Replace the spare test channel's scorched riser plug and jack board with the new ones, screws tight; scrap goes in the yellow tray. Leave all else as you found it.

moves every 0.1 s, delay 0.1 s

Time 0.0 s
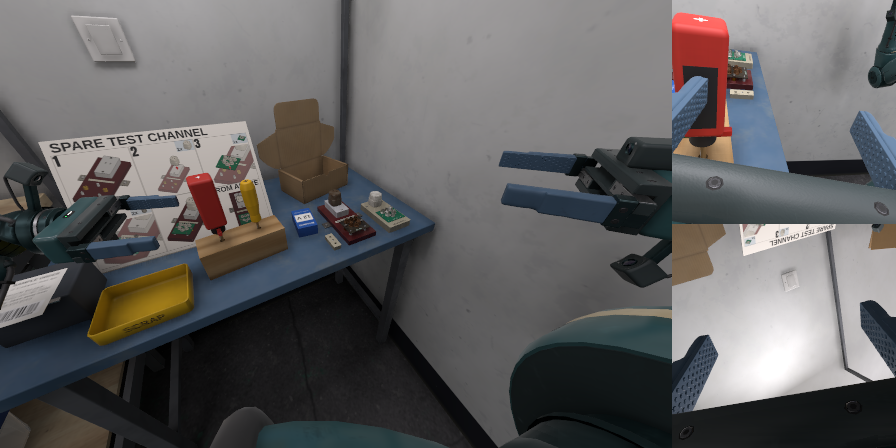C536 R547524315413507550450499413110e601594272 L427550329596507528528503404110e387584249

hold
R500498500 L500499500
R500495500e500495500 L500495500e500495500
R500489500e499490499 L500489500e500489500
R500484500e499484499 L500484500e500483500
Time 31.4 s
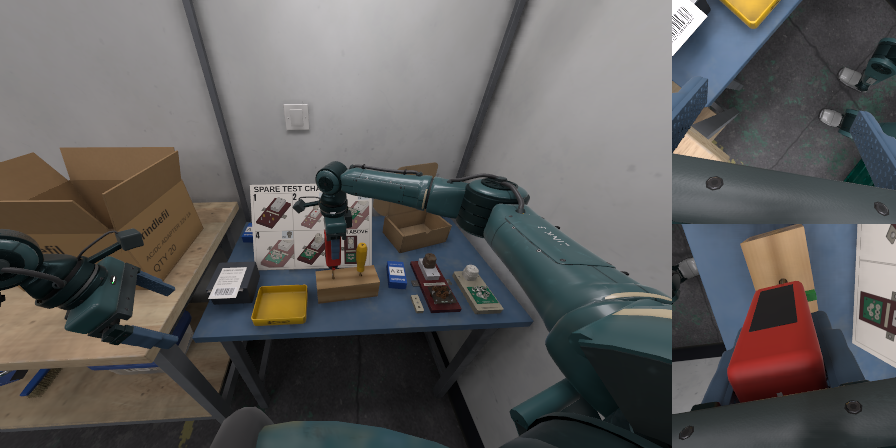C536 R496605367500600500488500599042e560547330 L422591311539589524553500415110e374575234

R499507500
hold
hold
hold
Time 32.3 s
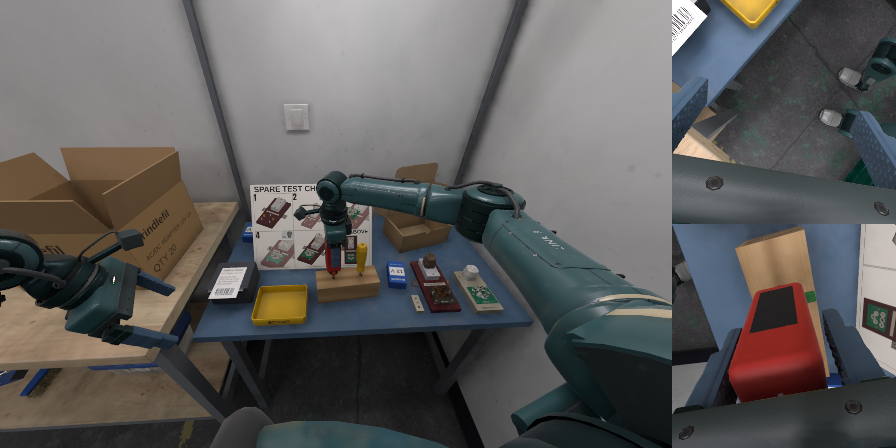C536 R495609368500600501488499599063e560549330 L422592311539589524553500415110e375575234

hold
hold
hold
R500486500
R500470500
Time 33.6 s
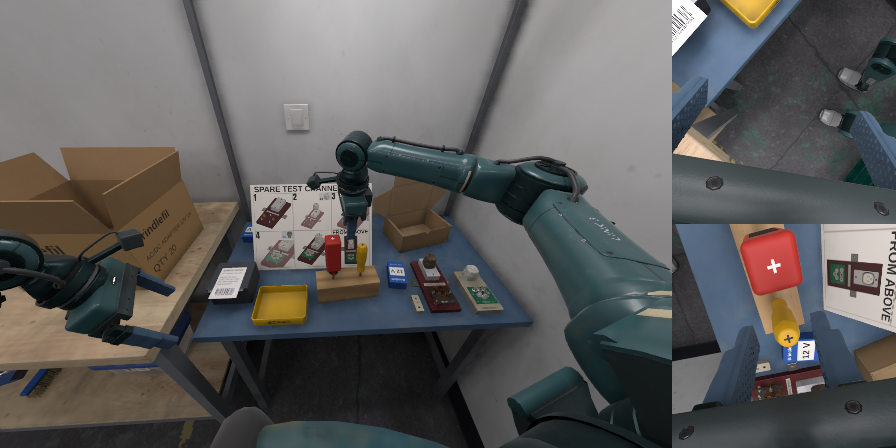C536 R508586368498598518487482598036e573539328 L422592311539589524553500415110e375575234

R555521498514498502500
R552529497511498501500
R549535496507498500500
R546539496e531504470
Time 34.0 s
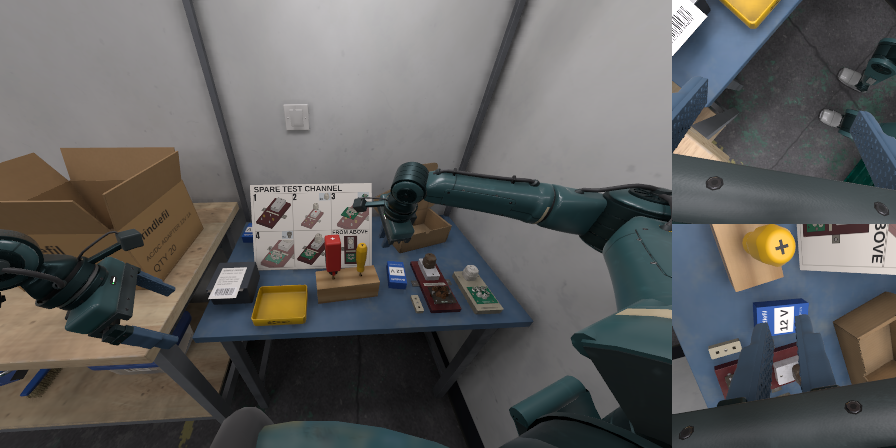C536 R531596367495593537485463592019e598543314 L422592311539589524553500415110e374575234

R545542495497499499500
R545543495492498499500
R546542494488498498500
R547540493485499497500
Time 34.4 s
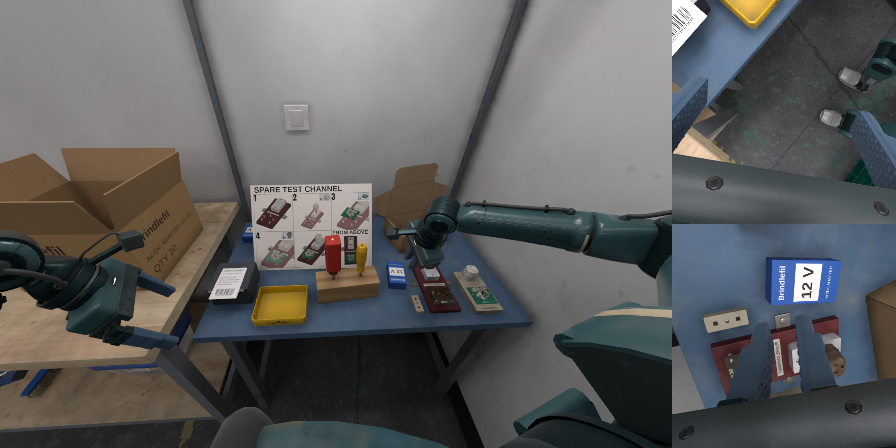C536 R551615365495595530482469593019e609545302 L422592311539589524553500415110e375575234

R544539493482499497500
R539538494482499497500
R525533495486499498500
R511526497492500499500
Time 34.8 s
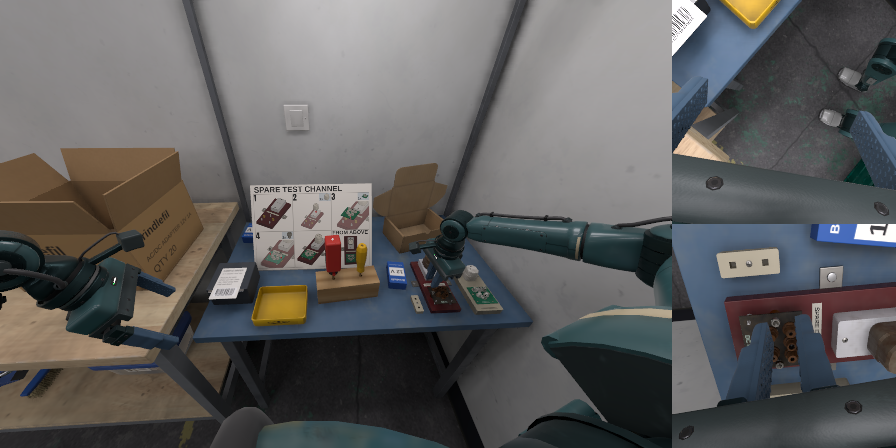C536 R570632362499600505480495598019e610548301 L422592311539589524553500415110e375575234

R502515499497500499500
R500505500
R500500500500500500500
hold
hold
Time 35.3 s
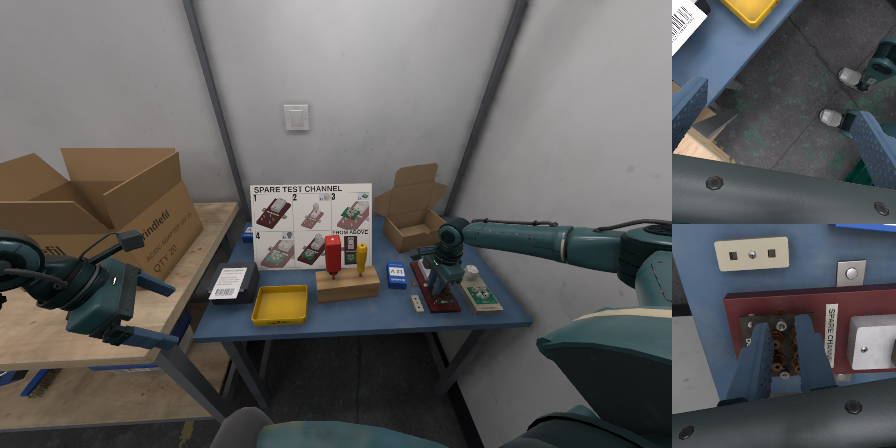C536 R571637361500600500480500598019e607551304 L422592311539589524553500415110e375575234

R500503500
R501507499
R501508499
R500507500
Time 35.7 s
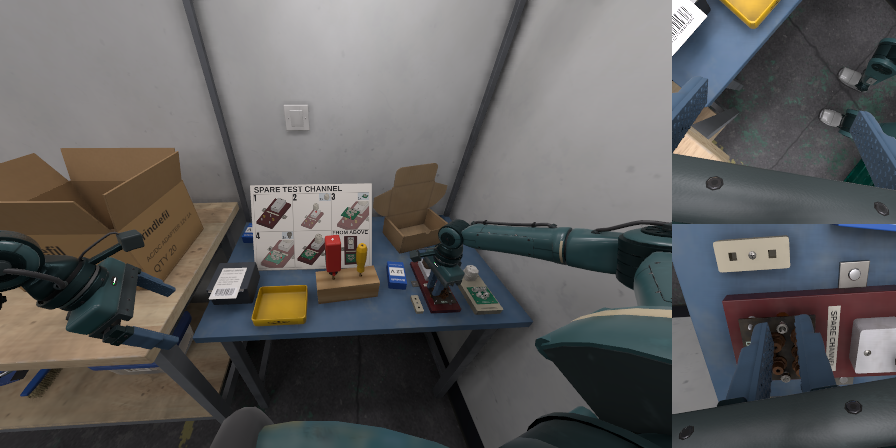C536 R571639361500600500480500598019e607551304 L422592311539589524553500415110e375575234

R500505500500500500481
hold
hold
hold
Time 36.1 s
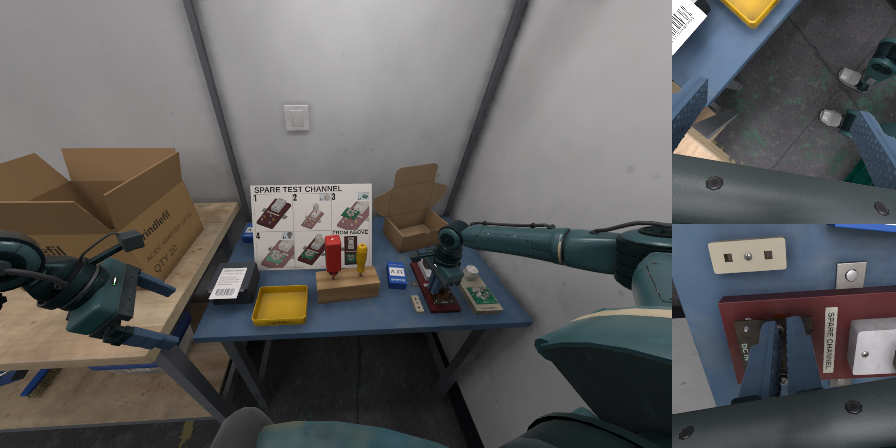C536 R571639362500600501480498598003e607551304 L422592311539589524553500415110e375575234

hold
hold
hold
R499496498499500500518
R497492497
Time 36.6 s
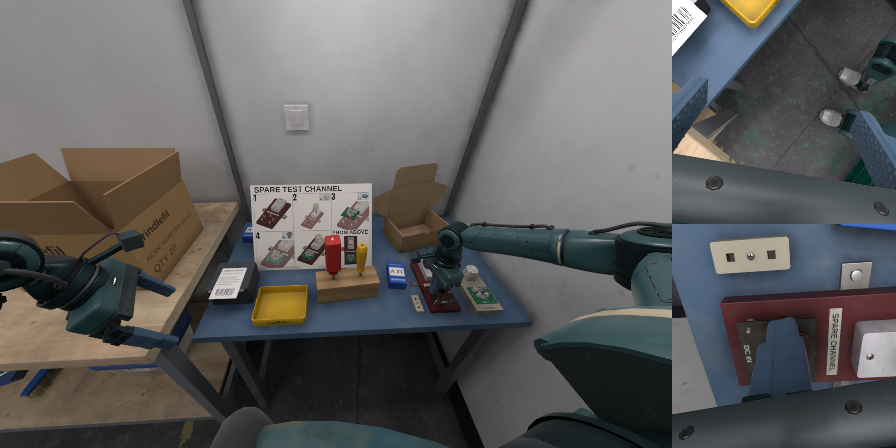C536 R571640361500600500480499598000e607552304 L422592311539589524553500415110e375575234

R498493499
hold
hold
hold
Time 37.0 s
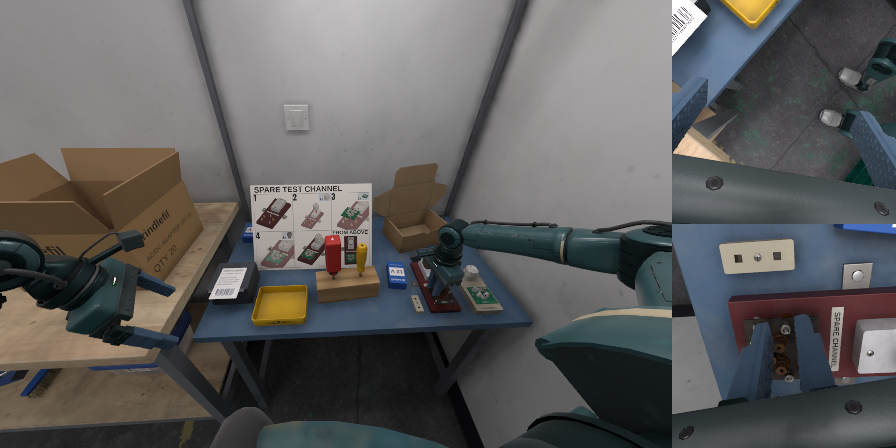C536 R570638361500600500480500598018e607551304 L422592311539589524553500415110e375575234

hold
R499503500
R498507500
R499509500
R500507500
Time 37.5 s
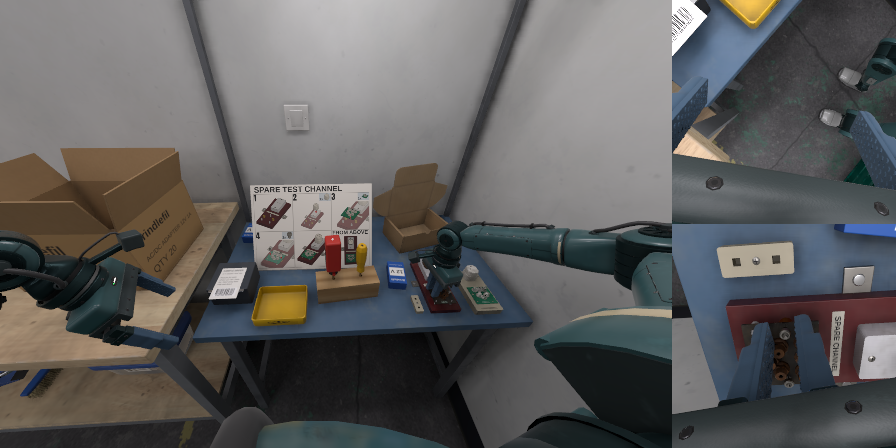C536 R570640361500600500480500598018e607551304 L422592311539589524553500415110e375575234

R500504500
hold
hold
R500500500501500500482
Re500496501
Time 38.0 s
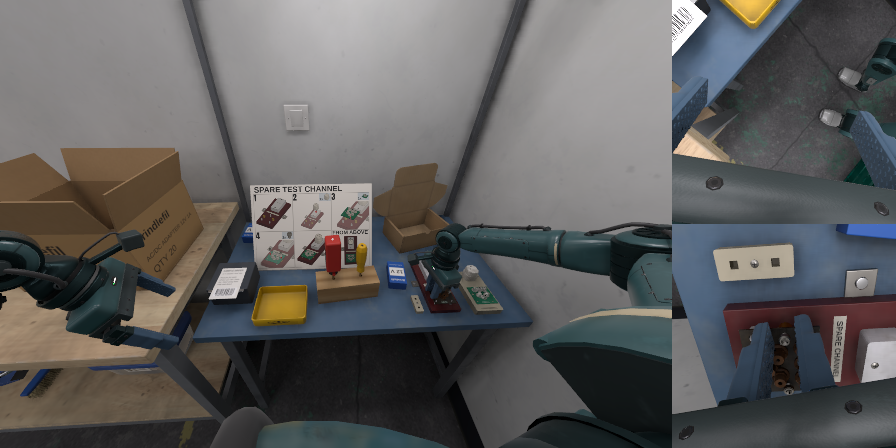C536 R570641361500600500480500598018e606552305 L422592311539589524553500415110e375575234

hold
hold
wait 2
R500499500
R500498500
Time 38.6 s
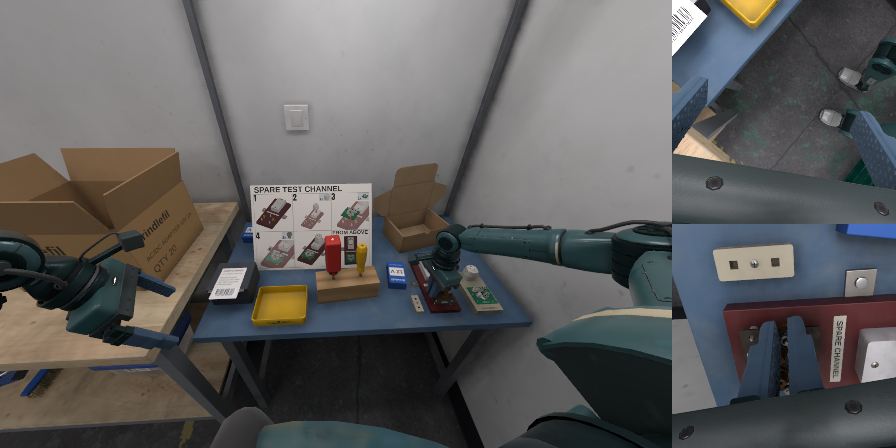C536 R570641361500600500480500598008e606551305 L422592311539589524553500415110e375575234

R500496500
R500495500
R500491500
R498489500
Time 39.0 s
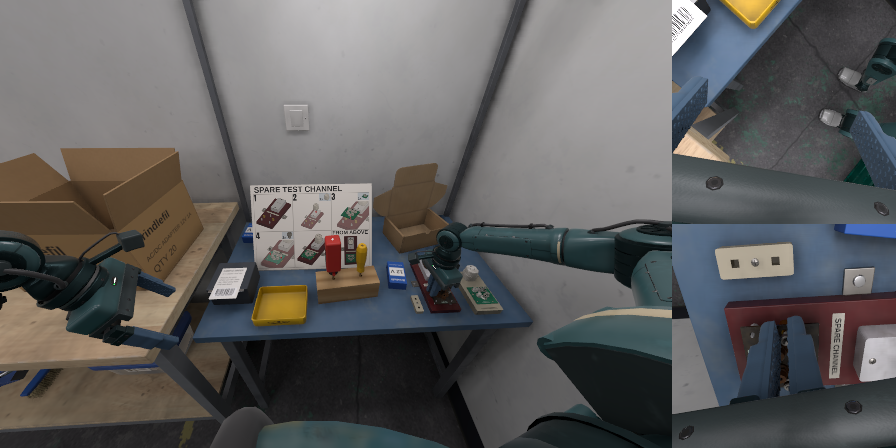C536 R570640361500600501480499598008e607551305 L422592311539589524553500415110e375575234

R490493499
R481500498
R473507497
R471512497
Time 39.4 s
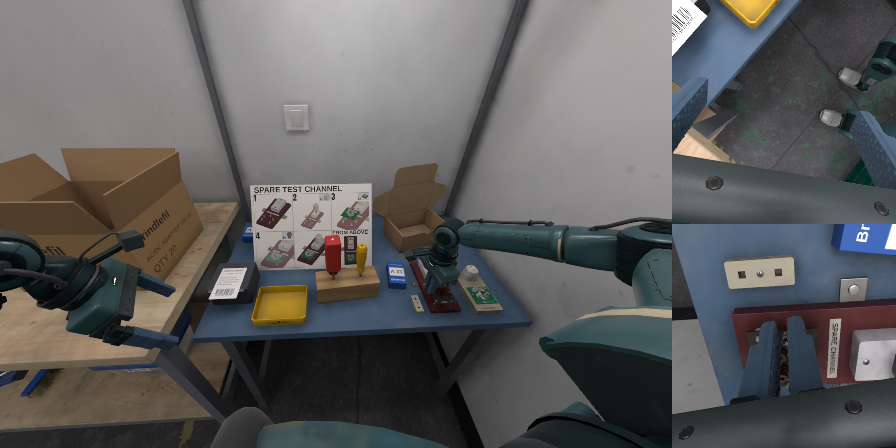C536 R566637360500600501480499598008e606550305 L422592311539589524553500415110e375575234

R480514498
R491513499
R498508499
hold
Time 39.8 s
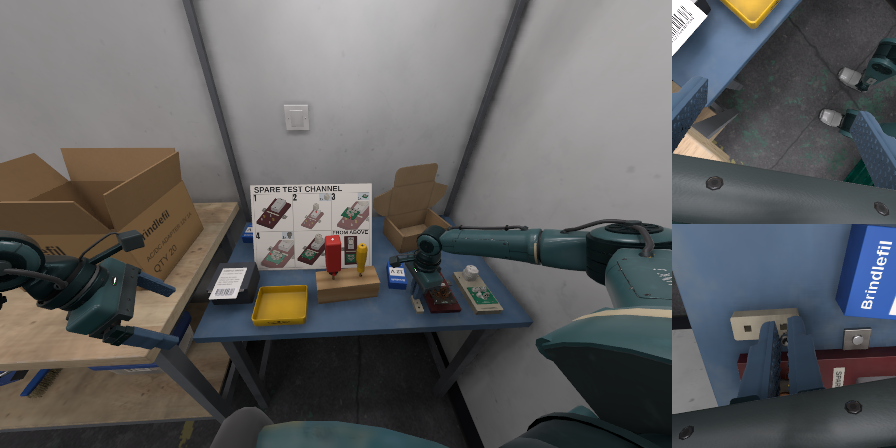C536 R557643359500600500480500598008e601554309 L422592311539589524553500415110e375575234

hold
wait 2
R500501500
R500503500
R500505499
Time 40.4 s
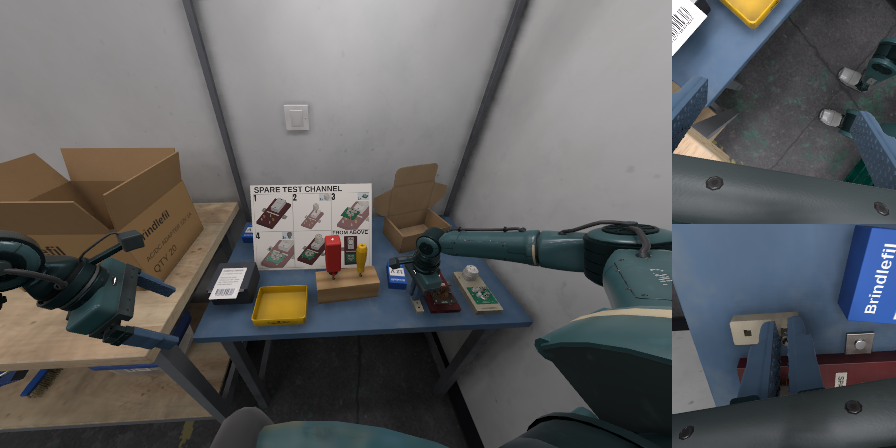C536 R557644359500600500480499598008e601554309 L422592311539589524553500415110e375575234

R500506499
R500506500
R500506500
R500505500
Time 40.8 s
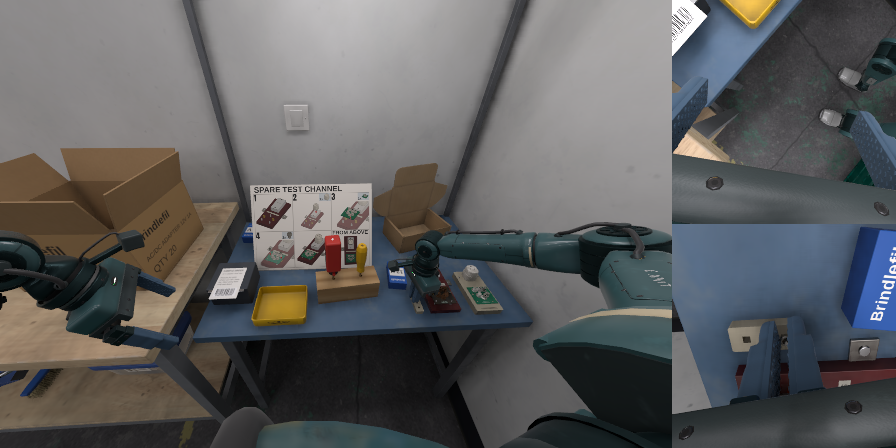C536 R557646359500600500480500598008e601555310 L422592311539589524553500415110e375575234

R500500500
hold
hold
hold
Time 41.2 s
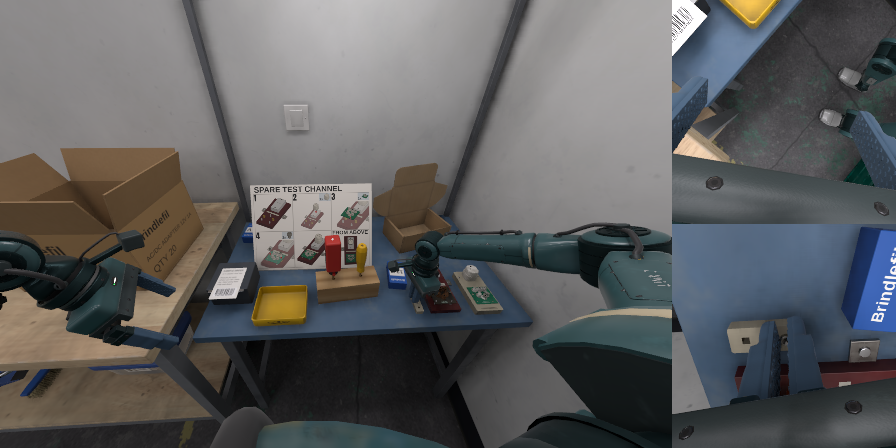C536 R557646359500600500480499598008e601555310 L422592311539589524553500415110e375575234

hold
hold
R500500500500500500510
hold
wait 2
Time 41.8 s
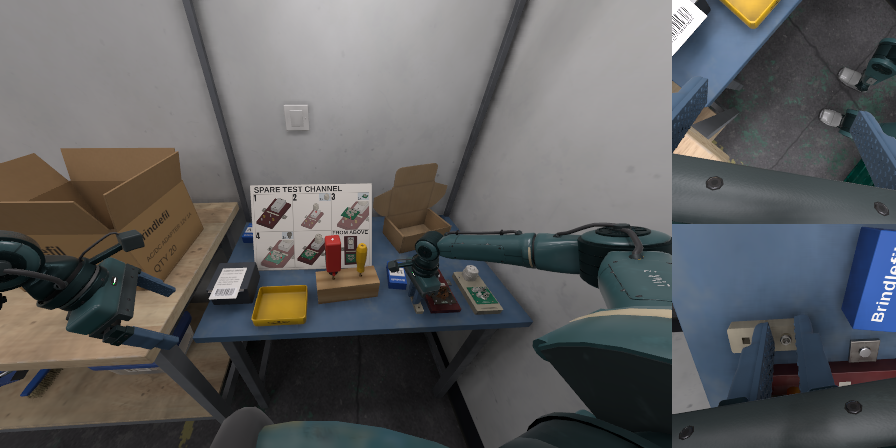C536 R557646359500600500480499598018e600555310 L422592311539589524553500415110e375575234

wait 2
R501491500
R504482500499502499500
R516479501499505499500
R529480503500509500500
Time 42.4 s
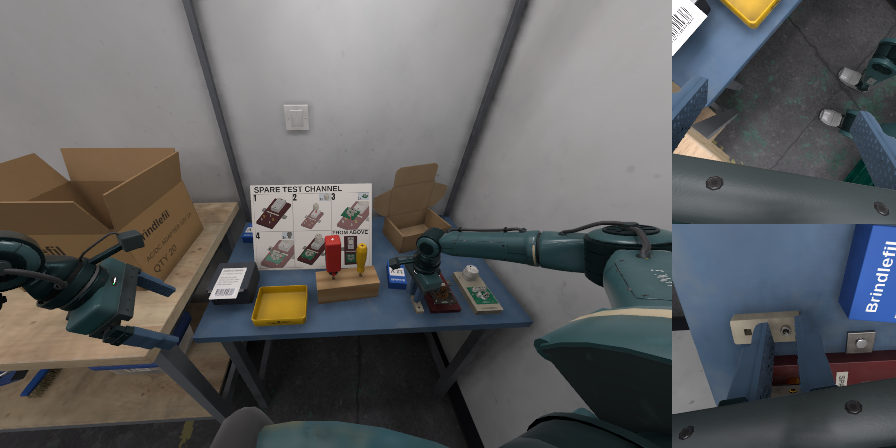C536 R558642359500600500481500598018e602554309 L422592311539589524553500415110e375575234

R544482504500514500500
R552486504500517500500
R548492504500515500500
R538499503500511500500
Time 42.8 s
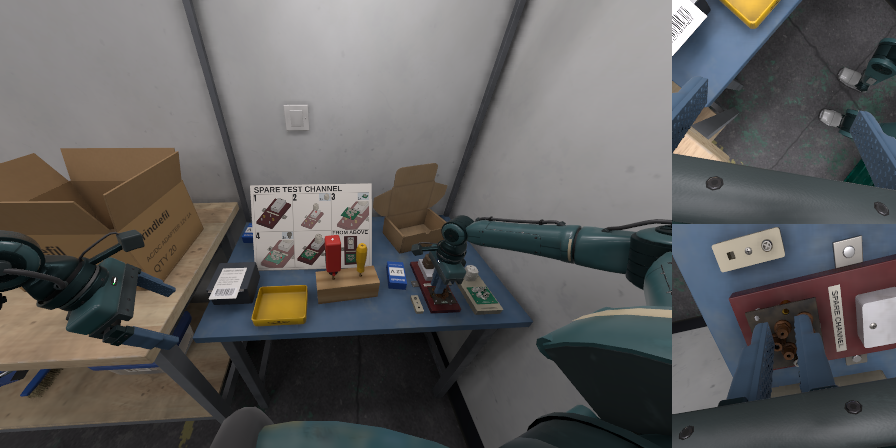C536 R575634361500600500500500600018e609549302 L422592311539589524553500415110e375575234

R522507502500506500500
R508512501
R502510500
hold
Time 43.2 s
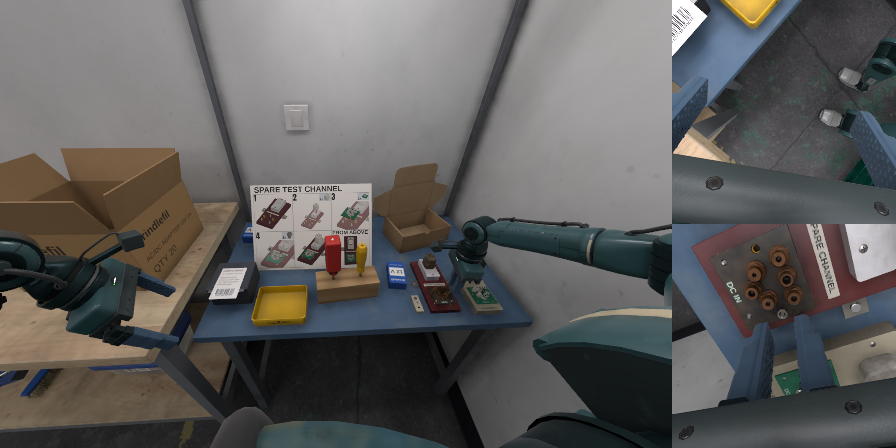C536 R586637361500600500511500599018e611549299 L422592311539589524553500415110e375575234

hold
hold
hold
R499504500500501500500
R499508500
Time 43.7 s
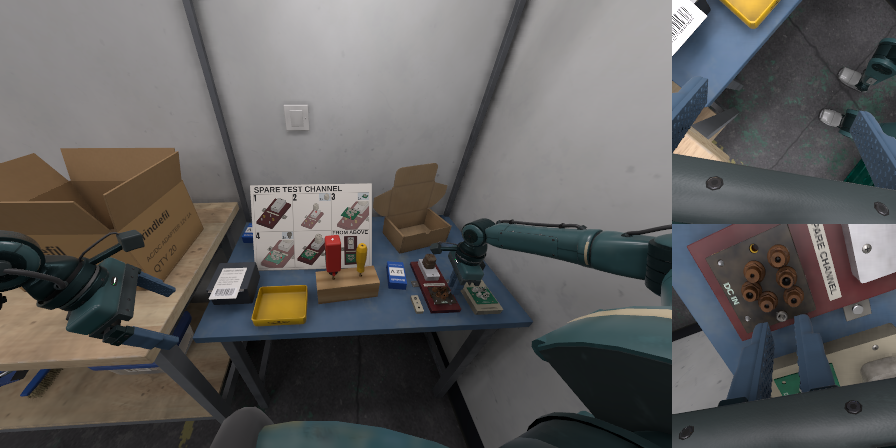C536 R586638361500600500511500599018e611549299 L422592311539589524553500415110e375575234

R500509500
R500507500
R500504500
hold
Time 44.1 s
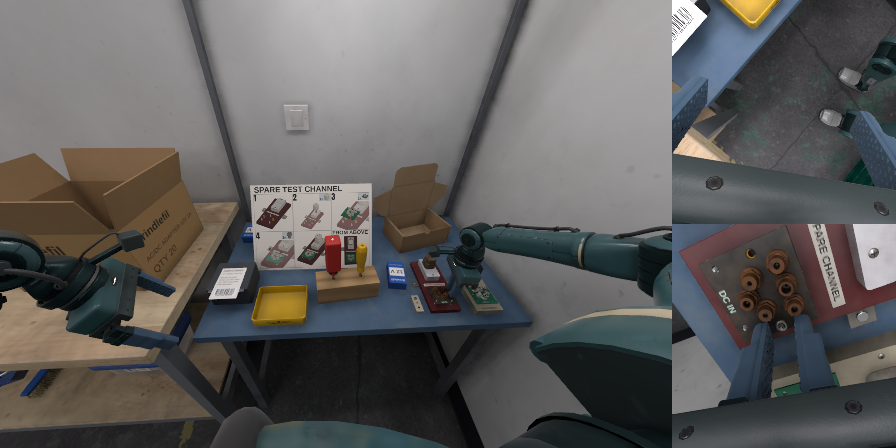C536 R586641361500600500511500599018e610551300 L422592311539589524553500415110e375575234

hold
R500500500500500500482
hold
hold
hold
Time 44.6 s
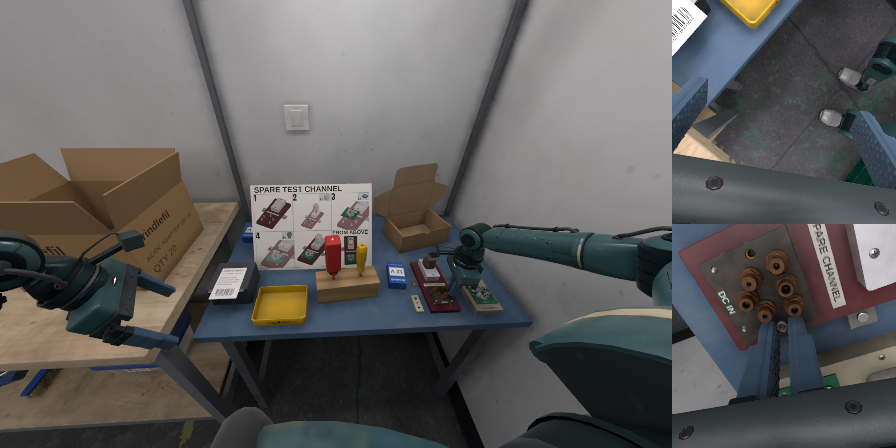C536 R586641361500600500511500599009e610551300 L422592311539589524553500415110e375575234

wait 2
R500499500
R500498500
R500496500
R500494500
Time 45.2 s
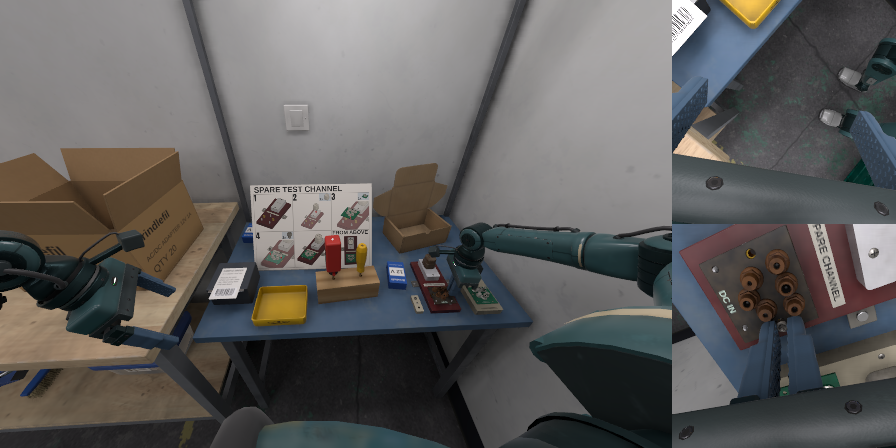C536 R586641361500600500511500599008e610551300 L422592311539589524553500415110e375575234

R500490500
R500487500
R499486500
R496487498
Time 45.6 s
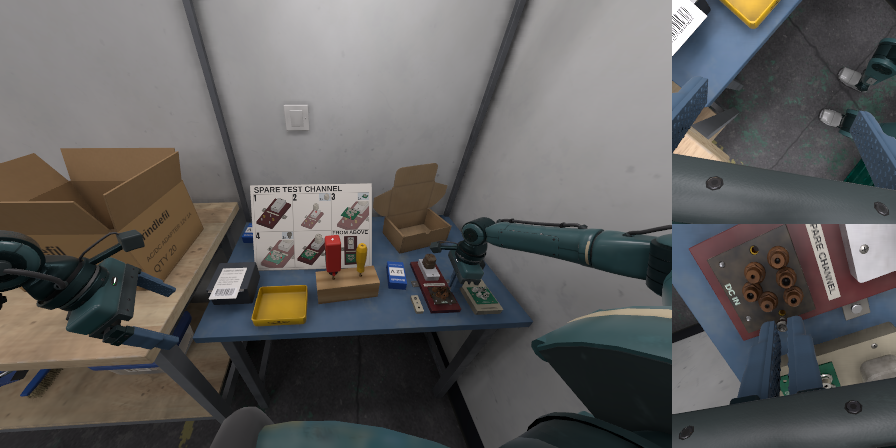C536 R586636361500600500512500599008e611549299 L422592311539589524553500415110e375575234

R487492495
R476498491
R464505487e495500507
R457510484
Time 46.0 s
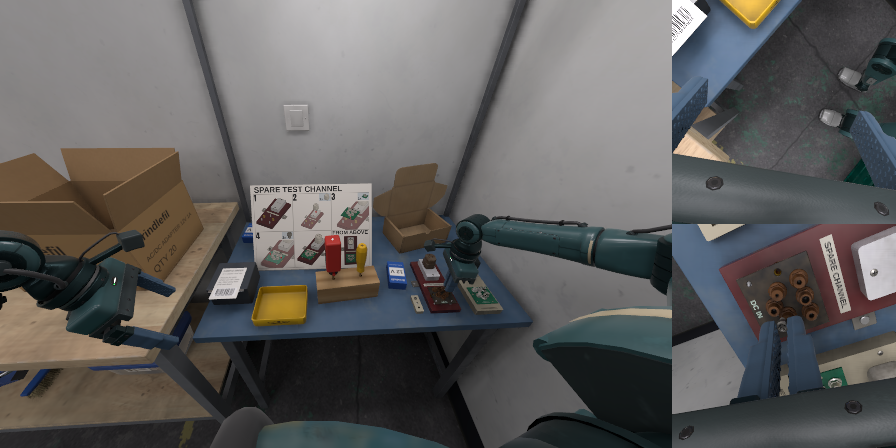C536 R578634359500600500512500599008e612548299 L422592311539589524553500415110e375575234

R458513485
R465516486
R478517492
R490516496
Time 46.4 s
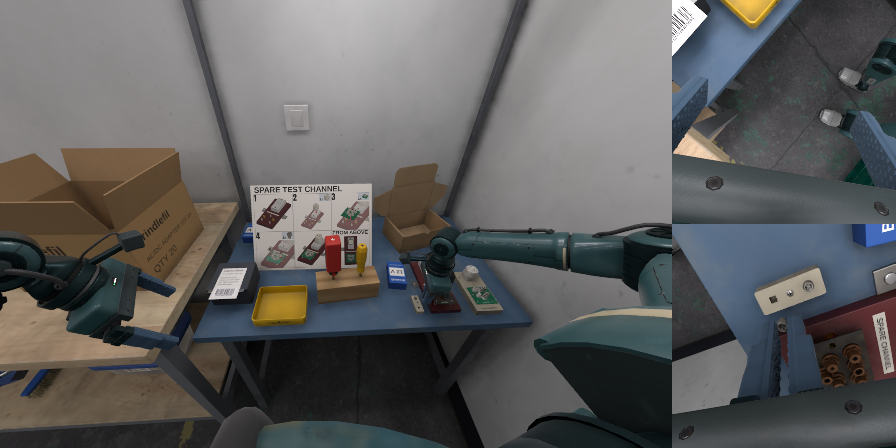C536 R561640352500600500511500599008e608551303 L422592311539589524553500415110e375575234

R497510498
hold
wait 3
R501501500
R501503500
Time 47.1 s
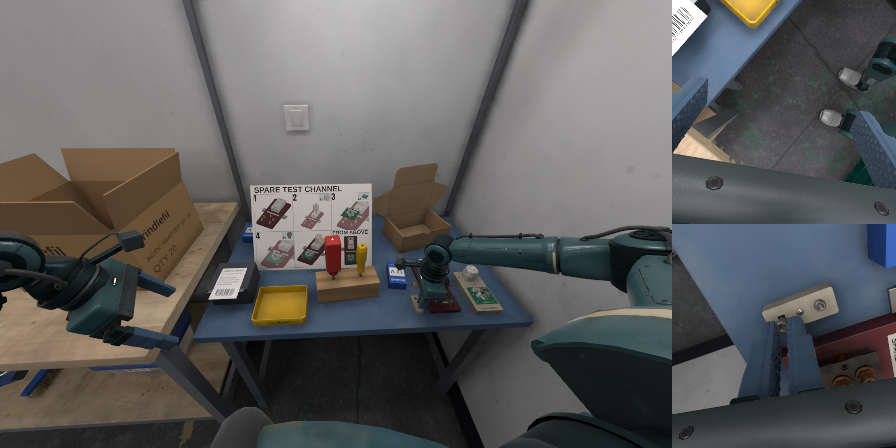C536 R560643352500600500511500599008e606553305 L422592311539589524553500415110e375575234

R501505499
R500506499
R500505500
R500505500
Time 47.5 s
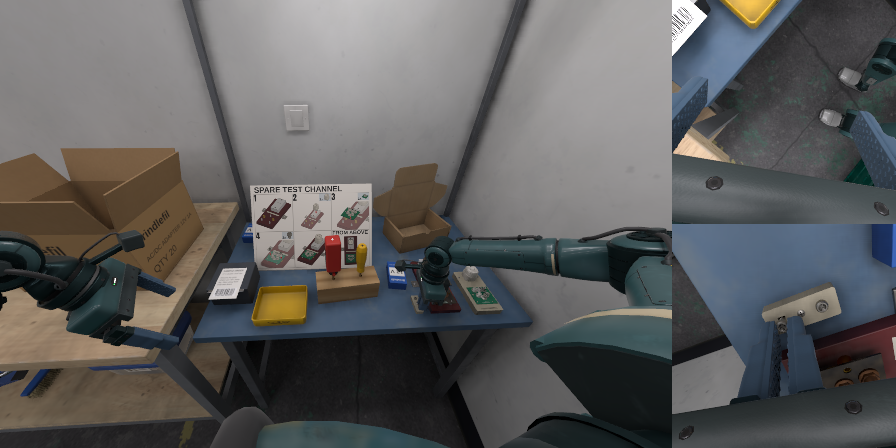C536 R560645352500600500511500599008e606554305 L422592311539589524553500415110e375575234

R500504500
hold
R500500500
hold
hold
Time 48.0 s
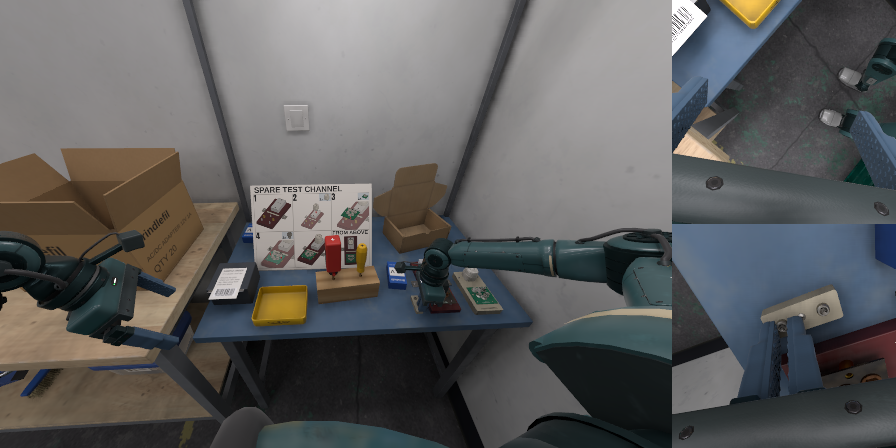C536 R560646352500600500511500599008e605554305 L422592311539589524553500415110e375575234

hold
hold
hold
R500500500500499500510
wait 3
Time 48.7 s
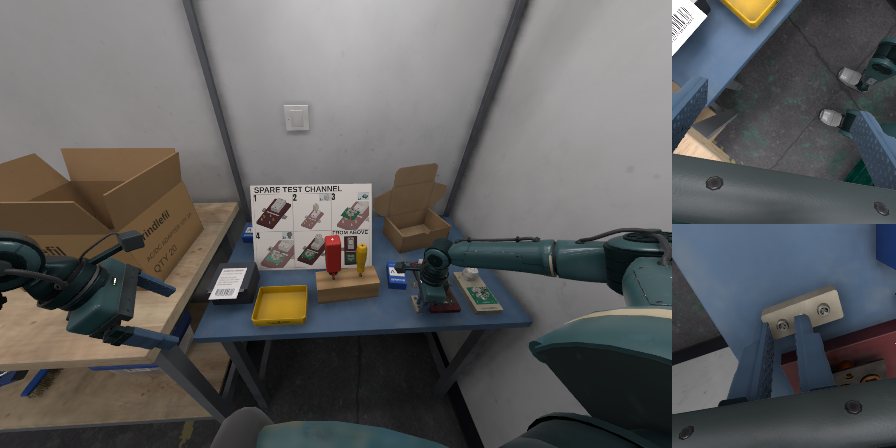C536 R560646352500600500511500599018e605554305 L422592311539589524553500415110e375575234

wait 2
R500491501501503500500
R501483501502506501534
R504481501503513503500
R508485500505520505500
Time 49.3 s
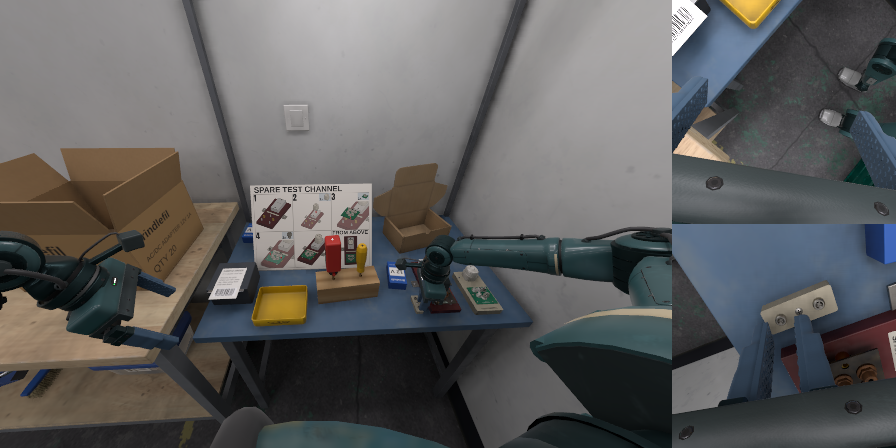C536 R561642352499600501515499599020e607553304 L422592311539589524553500415110e375575234

R510488501506523505500
R510490501506524505500
R509491501506524506500
R509492501506524506500
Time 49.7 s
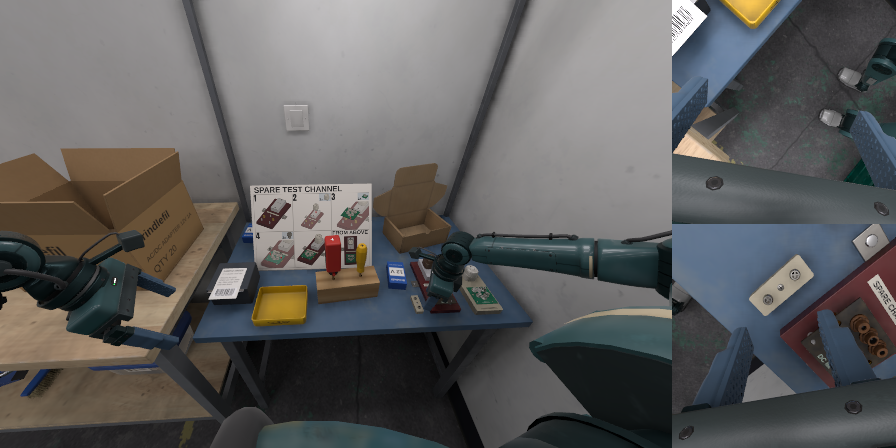C536 R564637352494599511547493588052e613549297 L422592311539589524553500415110e375575234

R509492501506525505500
R509492502506525505500
R510492502506524506500
R510492502506524506500
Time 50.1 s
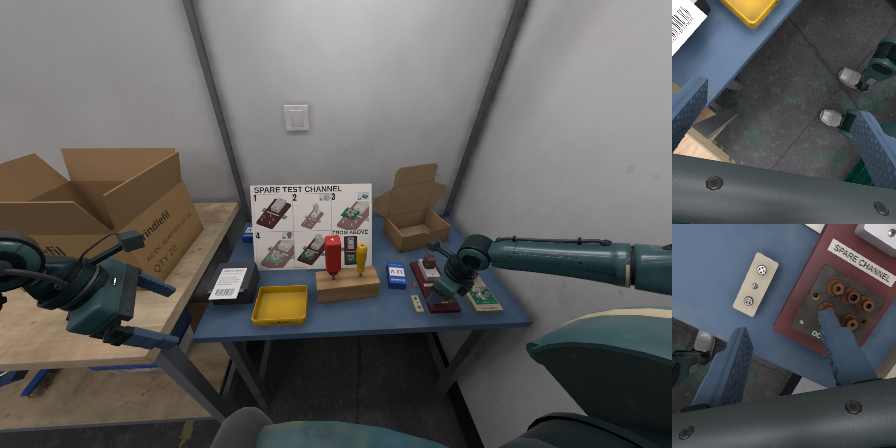C536 R568633353491597523576492564052e617546290 L422592311539589524553500415110e375575234

R511492502506524505500
R512492502506524505500
R513492501506524505500
R514493502506523505500
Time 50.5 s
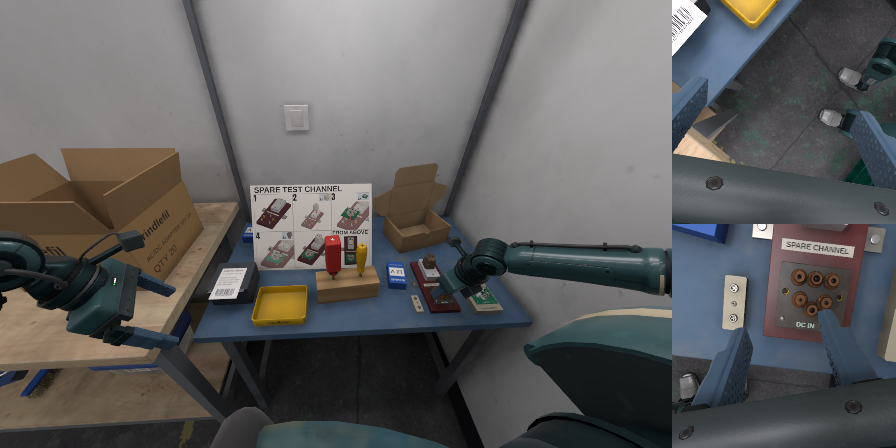C536 R573629354493594535595495532052e620542285 L422592311539589524553500415110e375575234

R512499504504517504500
R508505505503511503500
R503505503
R501502501
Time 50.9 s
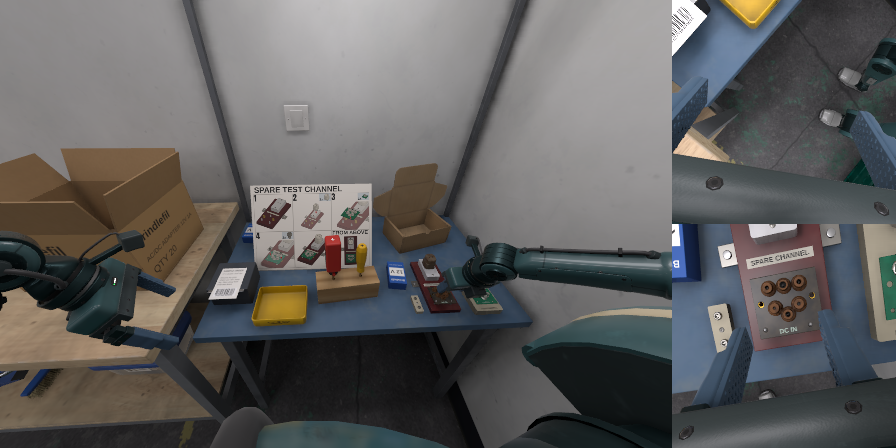C536 R578629355498591542600500506052e621541282 L422592311539589524553500415110e375575234

hold
hold
R500510505500501500500
R499519509
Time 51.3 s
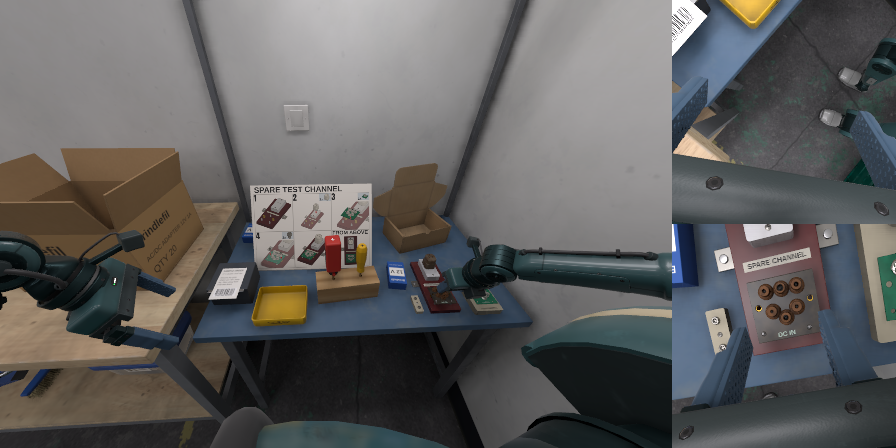C536 R578630356498590543600500505052e621541283 L422592311539589524553500415110e375575234

R499521510
R499518508
R500516505
R500513503
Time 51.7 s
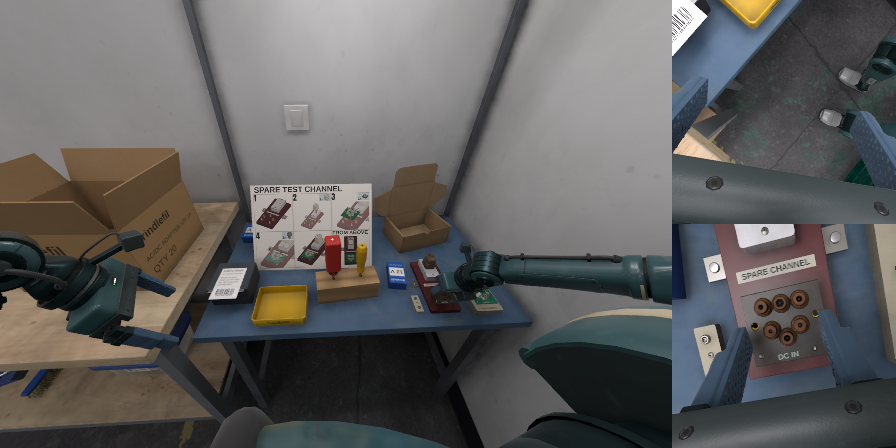C536 R578638359498591542600500504052e618546288 L422592311539589524553500415110e375575234

R500507502
hold
hold
R500500500500500500460
R500500500500500500460
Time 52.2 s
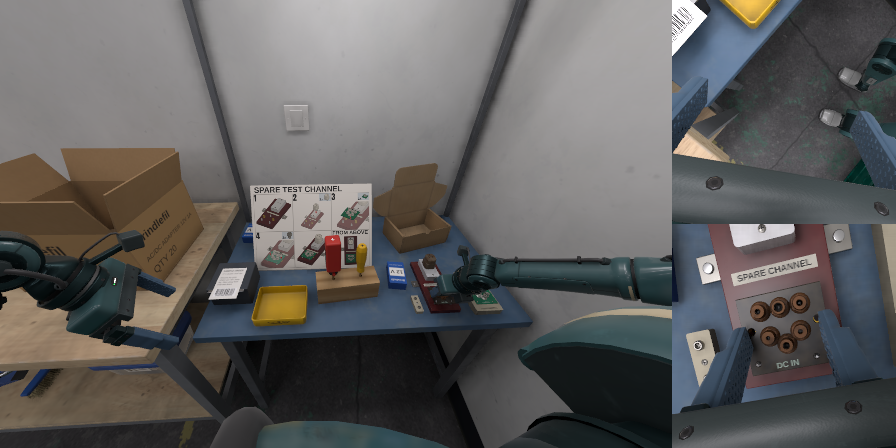C536 R578641360498591542600500504052e617547290 L422592311539589524553500415110e375575234

R500500500500500500460
R500500500500500500460
R500500500500500500465
hold
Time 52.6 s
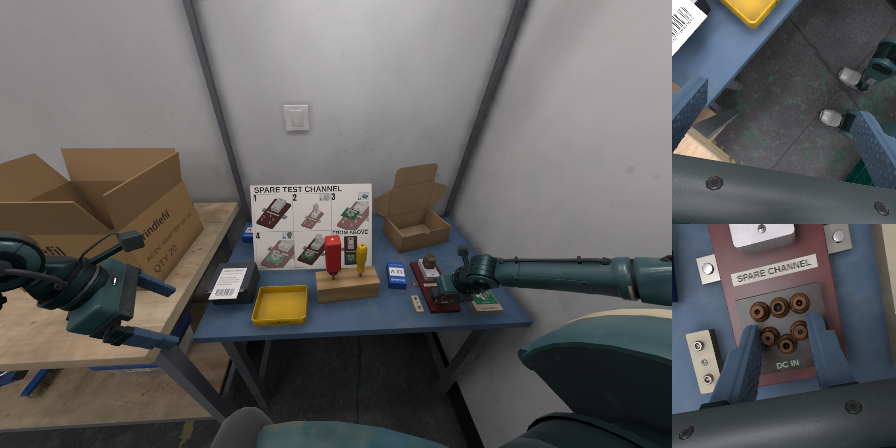C536 R578641360498591542600500504035e617547290 L422592311539589524553500415110e375575234

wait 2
R500491500
R498483500
R489482498
R476484496
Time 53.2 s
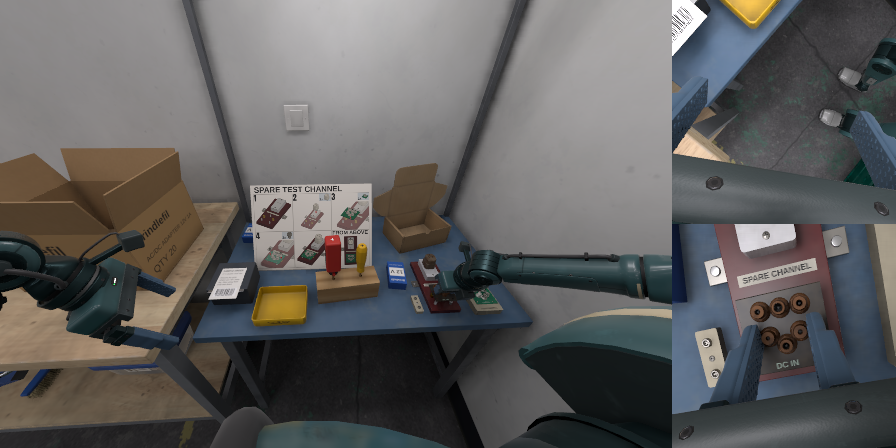C536 R577636360498591542600500504035e618546289 L422592311539589524553500415110e375575234

R461484493
R448484490e489506519
R441484488
R439485487
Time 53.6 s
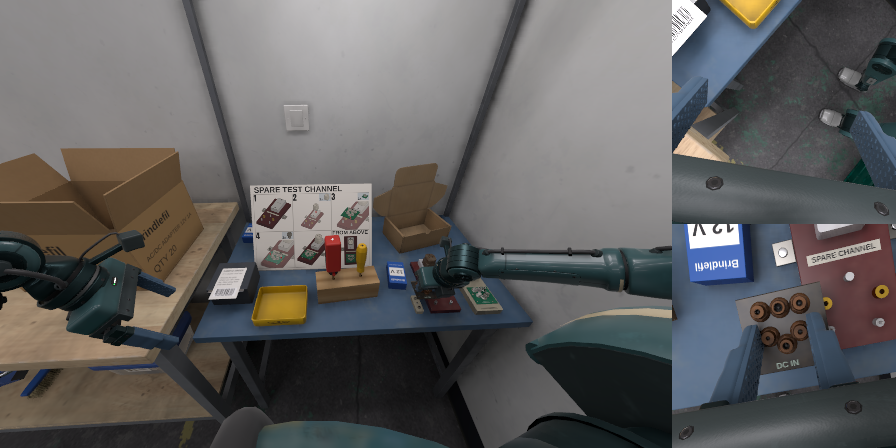C536 R559629356498590543600500504035e616547293 L422592311539589524553500415110e375575234

R439489485
R438490486500499500500
R437492486
R437495487e454518535
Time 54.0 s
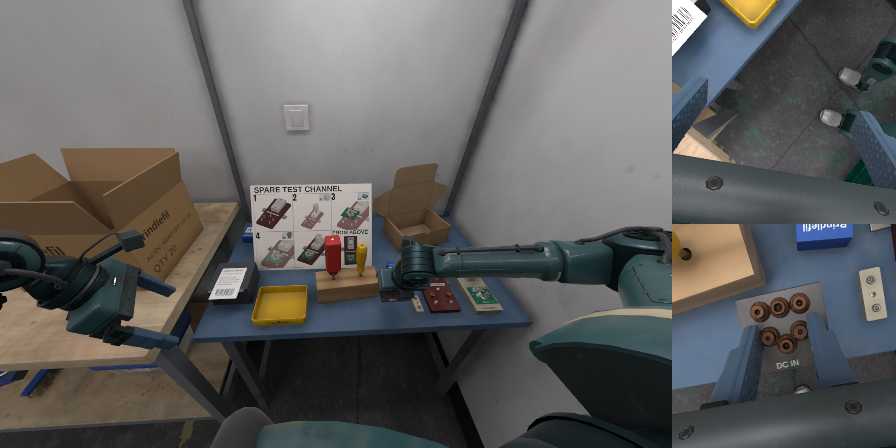C536 R532624350498590543600500505035e605554306 L422592311539589524553500415110e375575234

R437498489e448515534
R437501491500499500500
R436503493
R436504496
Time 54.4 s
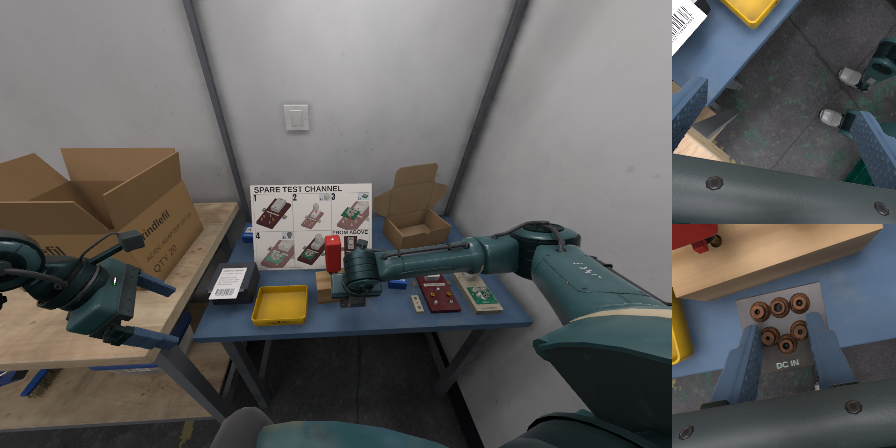C536 R504624346498591542600500505035e582562320 L422592311539589524553500415110e375575234

R436505499e437512512
R436505501e437508507
R436505503500499501500e437506502
R437506504e439505496
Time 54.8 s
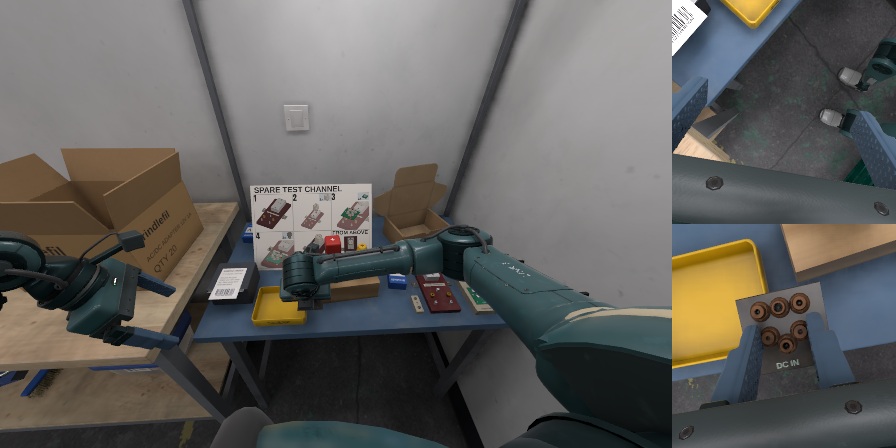C536 R476626346498591542600500505035e554568326 L422592311539589524553500415110e375575234

R441507505e442503492
R447508506
R464509507
R482509507
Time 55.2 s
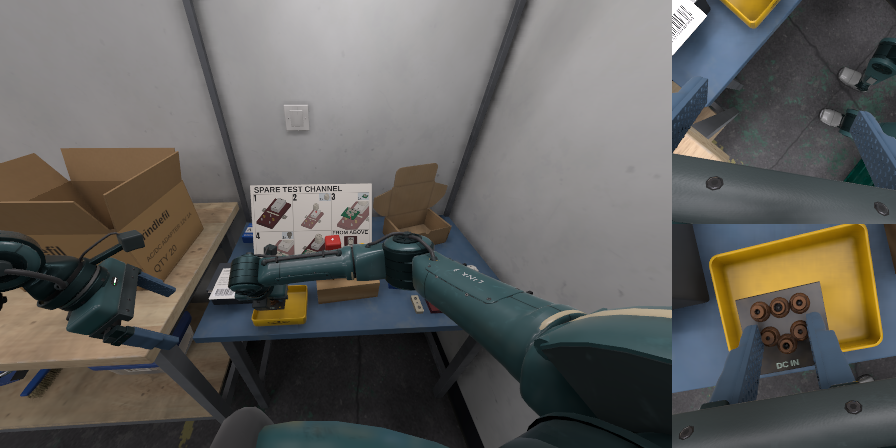C536 R451629348498591542600500506035e529569323 L422592311539589524553500415110e375575234

R494507505
hold
hold
hold
R499512506
